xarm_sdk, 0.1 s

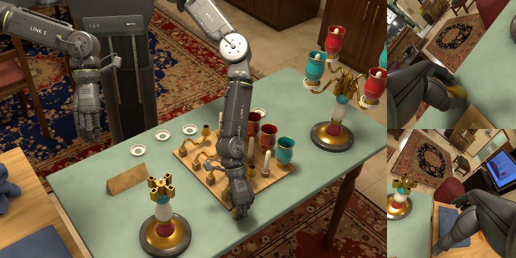R 574 -26 368, 0 0 -100, 100 0 0, 81, tips 13 -10 103, 18 89 104, 3 90 105, -11 90 102, -24 88 86. L 625 347 36, 0 0 -100, -97 -25 0, 23, tips 13 -21 104, 20 -56 105, 5 -57 105, -8 -33 52, -18 -34 47. Base. Camera 1412 151 1090, -74 6 -67, 9 100 -1
right.set_servo_cartesian([574.4, -26.1, 368.5, -179.9, 0.1, 90.0])
right.set_gripper_position(850)
right.move_thumb(12.5, -10.4, 103.3)
right.move_index(17.7, 89.0, 104.3)
right.move_middle(3.3, 89.6, 105.3)
right.move_ring(-10.5, 89.9, 102.2)
right.move_little(-23.7, 87.8, 85.8)
left.set_servo_cartesian([624.8, 346.6, 35.6, -180.0, 0.0, -75.7])
left.set_gripper_position(245)
left.move_thumb(12.9, -21.0, 104.2)
left.move_index(20.1, -56.4, 105.0)
left.move_middle(5.3, -57.3, 104.6)
left.move_ring(-8.2, -33.5, 52.1)
left.move_little(-17.5, -33.8, 46.9)
base.move(0.0, 0.0, 0.0)

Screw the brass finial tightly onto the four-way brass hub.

right.set_servo_cartesian([574.7, -25.8, 368.4, -179.8, 0.1, 90.0])
left.set_servo_cartesian([624.3, 346.5, 45.4, -180.1, 0.0, -75.7])
left.set_gripper_position(88)
left.move_thumb(13.9, -38.1, 99.3)
left.move_index(19.0, -48.7, 103.1)
left.move_middle(5.2, -49.4, 102.4)
left.move_ring(-8.2, -33.4, 50.5)
left.move_little(-17.6, -33.3, 45.5)
base.move(0.0, -0.1, 0.0)
